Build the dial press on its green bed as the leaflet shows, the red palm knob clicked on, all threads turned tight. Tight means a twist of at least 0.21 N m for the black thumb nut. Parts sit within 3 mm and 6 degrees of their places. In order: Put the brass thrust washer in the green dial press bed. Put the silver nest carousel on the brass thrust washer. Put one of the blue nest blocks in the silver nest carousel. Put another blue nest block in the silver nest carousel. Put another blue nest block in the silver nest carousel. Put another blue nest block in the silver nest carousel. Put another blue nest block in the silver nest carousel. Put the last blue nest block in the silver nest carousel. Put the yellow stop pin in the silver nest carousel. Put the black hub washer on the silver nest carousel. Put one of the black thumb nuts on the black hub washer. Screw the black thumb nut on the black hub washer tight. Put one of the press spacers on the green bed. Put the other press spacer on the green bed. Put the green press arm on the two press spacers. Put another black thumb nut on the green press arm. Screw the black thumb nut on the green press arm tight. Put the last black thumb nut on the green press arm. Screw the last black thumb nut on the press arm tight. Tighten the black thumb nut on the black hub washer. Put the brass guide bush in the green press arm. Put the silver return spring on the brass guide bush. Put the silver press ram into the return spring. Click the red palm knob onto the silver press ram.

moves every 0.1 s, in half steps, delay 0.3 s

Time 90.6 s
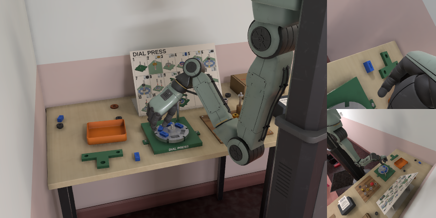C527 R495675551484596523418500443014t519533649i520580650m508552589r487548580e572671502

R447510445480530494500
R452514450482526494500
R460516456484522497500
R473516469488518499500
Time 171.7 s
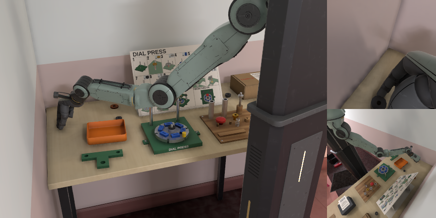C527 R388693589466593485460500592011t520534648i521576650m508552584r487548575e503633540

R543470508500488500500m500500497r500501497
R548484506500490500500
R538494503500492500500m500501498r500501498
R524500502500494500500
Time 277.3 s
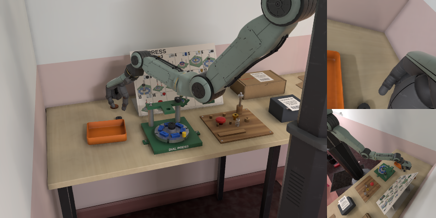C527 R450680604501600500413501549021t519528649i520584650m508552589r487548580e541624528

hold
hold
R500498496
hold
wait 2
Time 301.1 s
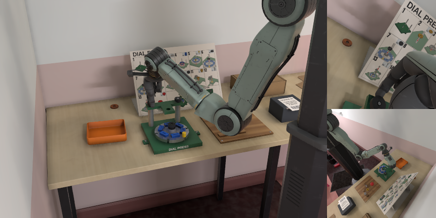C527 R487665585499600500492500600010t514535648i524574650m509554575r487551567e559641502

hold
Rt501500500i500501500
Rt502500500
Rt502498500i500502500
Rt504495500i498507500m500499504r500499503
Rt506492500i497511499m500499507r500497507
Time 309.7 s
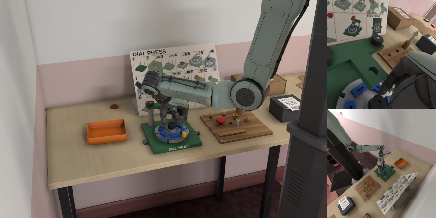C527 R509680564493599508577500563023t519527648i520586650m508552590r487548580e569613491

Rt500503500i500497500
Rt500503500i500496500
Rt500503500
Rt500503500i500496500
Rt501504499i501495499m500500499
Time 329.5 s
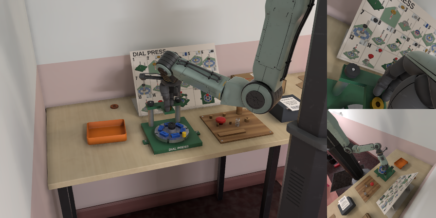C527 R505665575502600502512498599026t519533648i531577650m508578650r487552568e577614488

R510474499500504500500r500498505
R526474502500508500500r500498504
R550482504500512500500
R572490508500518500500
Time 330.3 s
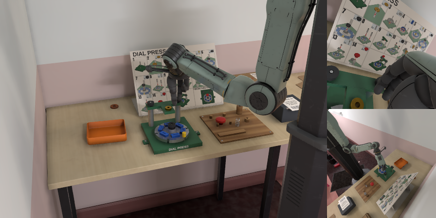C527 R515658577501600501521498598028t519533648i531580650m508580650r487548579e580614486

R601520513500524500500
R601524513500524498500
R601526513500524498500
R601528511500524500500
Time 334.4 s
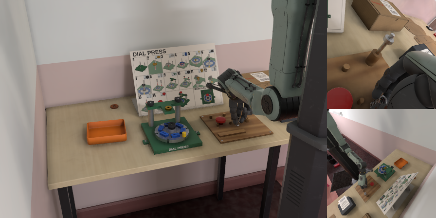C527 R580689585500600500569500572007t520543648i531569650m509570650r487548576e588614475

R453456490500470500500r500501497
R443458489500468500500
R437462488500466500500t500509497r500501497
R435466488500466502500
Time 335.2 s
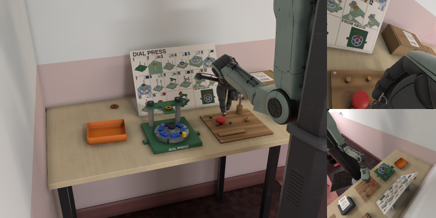C527 R562672583501600500539500592007t520543648i531569650m508570650r487550569e591614470

R431474488500466502500
R429474488500466502500
R429474490500466502500
R429476488500466502500
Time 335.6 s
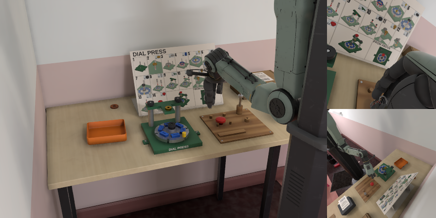C527 R547665580501600500512500599007t520543648i531568650m508570650r486552568e592614471

R429478488500466502500
R427478487498466502500
R429480488498466500500
R431484488500468502500
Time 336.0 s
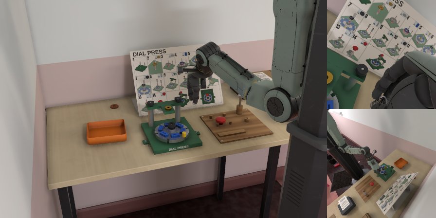C527 R530659578501600500486500599007t520543648i531568650m508570650r486552568e591614475

R439490489500472502500
R451494492500476502500
R466500493500484502500
R482506494500490502500
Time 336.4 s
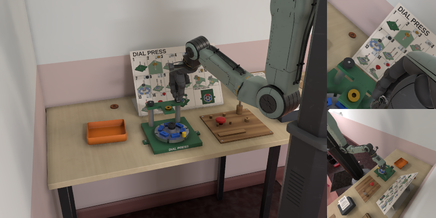C527 R514654576501600500461500592007t520543648i531568650m508570650r486552568e586615481

R492506497
R498504498500498500500
hold
hold
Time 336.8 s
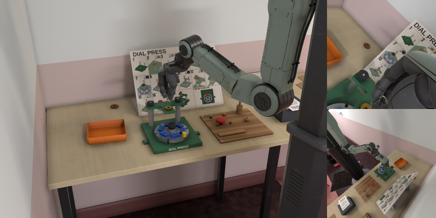C527 R506654575500600500448500586007t520543648i531568650m508570650r486552568e584615485

R502514496500500502500
R505528494
R505528492t499509497
R503522494
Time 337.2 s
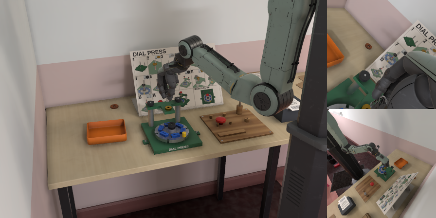C527 R505654575501600500448500585007t520543648i531568650m508570650r486552568e583615485

R502516496
R502510498
R502506498498500500500
hold
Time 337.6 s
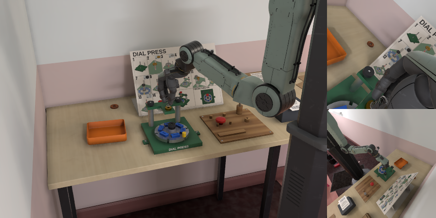C527 R506659575500600500448500585007t519542648i531568650m508570650r486552568e585615483

hold
Rt500505499i500498499m500497499
Rt501500500i500499500m500499500
Rt500499500i500501500m500501500
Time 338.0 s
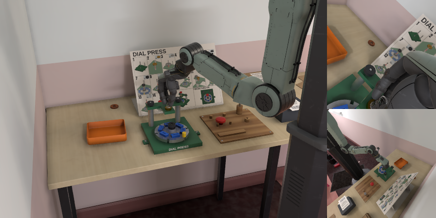C527 R506660575500600499448501585007t519542648i531568650m508570650r486552568e584615484

hold
Rt500500499i500502500m500501500
Rt500499500m500502500
Rt500497500i500503500m500503500
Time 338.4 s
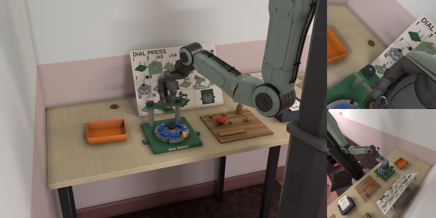C527 R506660575500600499448501585009t519541649i531569650m508570650r486552568e584615484

Rm500503500
Rt500499500i500503500r500499503
Rr500499506
R500496496i500502500r500499506
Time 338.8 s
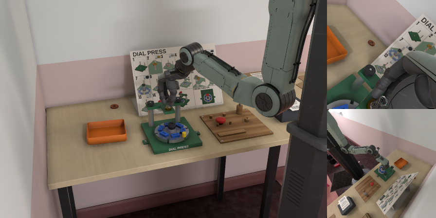C527 R506660575500600499448501585013t519539648i531571650m508573650r486552568e584615484

R500484496t500499500r501499506
R502470498r501499505
R504458500r501498505
R518460506
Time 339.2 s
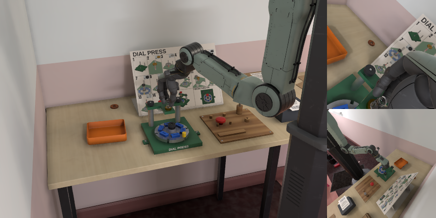C527 R506660575500600499448501585017t519538648i531574650m508575650r486551573e584615484

R535468513500498500500r500499502
R556478523500496500500
R577488533
R589496538500496498500
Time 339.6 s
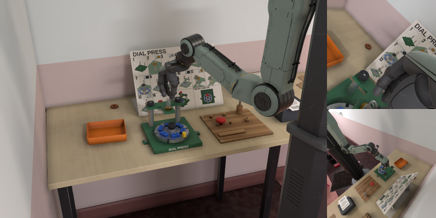C527 R507652575500600499448501585018t519537648i531575650m508575650r487549579e584615484

R593498542
R593502542502496500500
R593506542502496500500
R593510542500496498500
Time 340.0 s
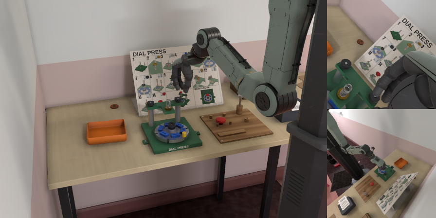C527 R523648582500600499445501583018t519537648i531575650m508575650r487548580e585615483

R593510542
R595512541500498498500
R593514540500496498500
R593516540500496498500
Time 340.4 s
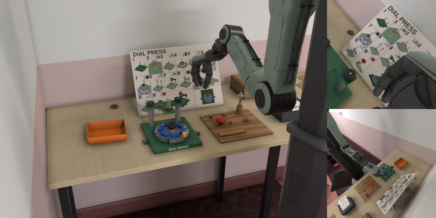C527 R543649592499600500442500582018t519537648i531575650m508575650r487548580e586615485

R591516542502496498500
R587518538
R579520533500498500500
R566520528500498500500
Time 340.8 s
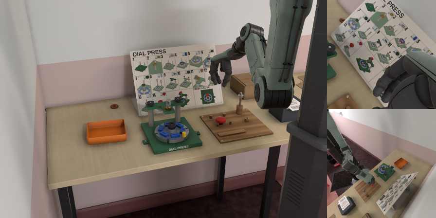C527 R564651601500600500440500580018t519537648i531575650m508575650r487548580e587614492

R552518523500498498500
R537516515
R523516508
R514512501
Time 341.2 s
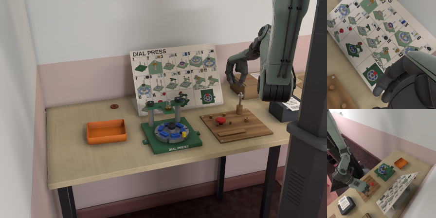C527 R581656609499600500438499578018t519537648i531575650m508575650r487548580e591613501

hold
hold
R500502498
hold
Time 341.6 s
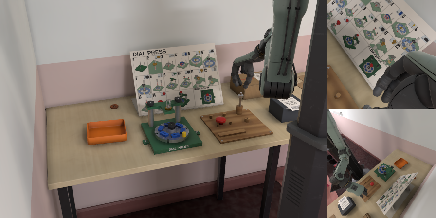C527 R587659612500600500438500578018t519537648i531575650m508575650r487548580e592612504

R502506498t500496500i500504500m500504500
R502516498t500493500i500508500m500508500
R502530498500498500500t500493500
R500542498
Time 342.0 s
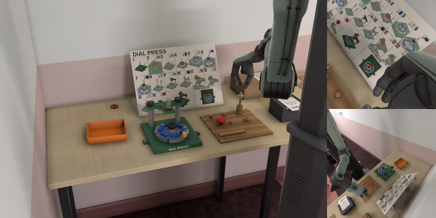C527 R587659612500600500438500578018t519537648i531575650m508575650r487548580e592612504

R500544498
R502538496
R502530496
R502522498
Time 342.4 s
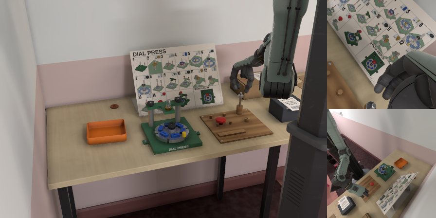C527 R587665612500600500437500578033t519530648i531582650m508582650r487548580e592612504

R502514498
hold
hold
hold
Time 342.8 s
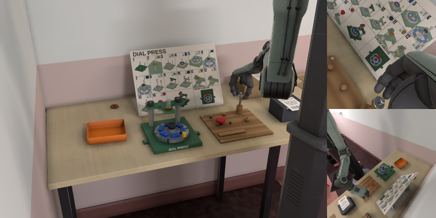C527 R587672612500600500437500578034t519530648i531583650m508583650r487548580e592612504

hold
Rt500501500i500499500m500498499
Rt500504500i500496500m500495499
Rm500495500
Rt500504500i500496500m500496500
Rt500503500i500496500m500496500
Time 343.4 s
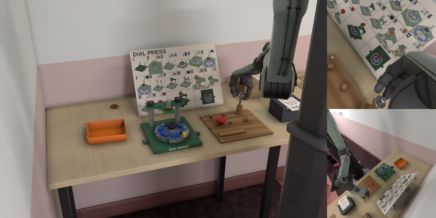C527 R587673612500600500437500578033t519530648i531582650m508582650r487548580e592612504

Rt500503500i500496500m500495500
Rt500503500i500496500
Rt500503500i500496500m500496500
Rt500499500i500496500m500501500
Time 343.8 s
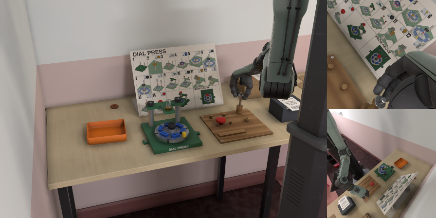C527 R587673612500600500437500578023t519535648i531577650m508576649r487548580e592612504

Ri500495500m500501500
Rt501507498i499498499m500497498r500500499
Rt502515496i499496498m500493497r500500496
R502498498t501511498i499498499m500495499
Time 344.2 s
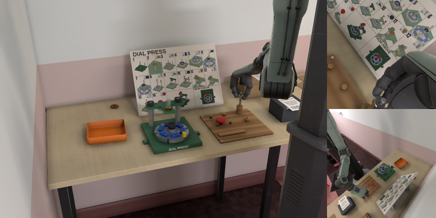C527 R587672612500600500437500578018t519536649i531573650m508573650r487548580e592612504

R500484498t501510498i499496499m500495499r500500496
R500468498t501511497i499494498m500494498r500500497
R502452496t501512497m499493497r500500497
R500438496t501513497i499492498m499492497r500500497
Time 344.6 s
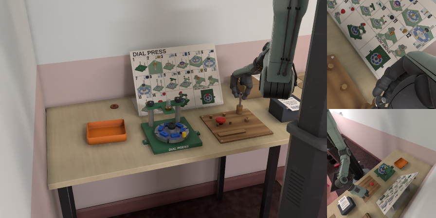C527 R587672612500600500437500578016t520538648i531573650m508573649r487548576e592612504

R489438491500498500500t501515496i499492498m499491497r500501497
R473444484t501517494i498491497r500501497
R450450474500498500500t501520494i498491497m500490496r500501497
R429452464500496500500t501519494
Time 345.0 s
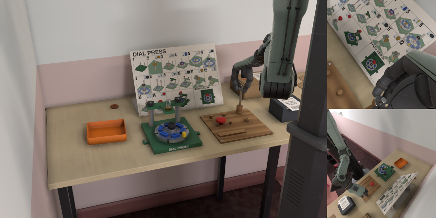C527 R587662612500600500437500578015t520538648i531572650m508572650r487549573e592612504

R418454457500496502500r499501498
R414458454498496502500r499502499
R412462456498496502500
R410464454500496502500
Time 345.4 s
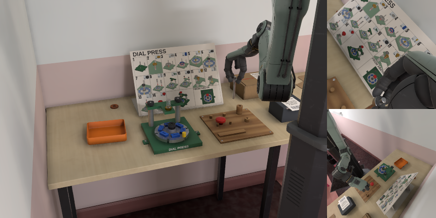C527 R576650607501600500435500576014t520539648i531572650m508572650r487550569e589613500

R410466454500494502500
R410468454
R408470454500496502500
R408472454500494502500
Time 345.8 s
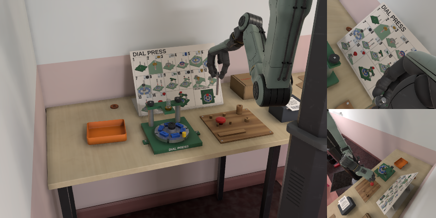C527 R555641598501600500433500574014t520539648i531572650m508572650r486552568e586614494

R408474454
R408474454500496502500
R414478456500494502500
R421484461
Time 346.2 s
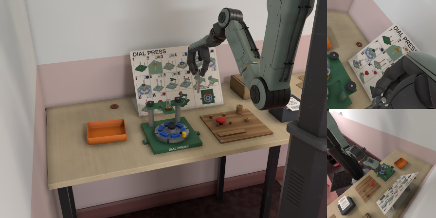C527 R534634588501600500431500572014t520539648i531572650m508572650r486552568e583614491

R437492466
R450496474498498502500
R468502481
R481506488500498500500
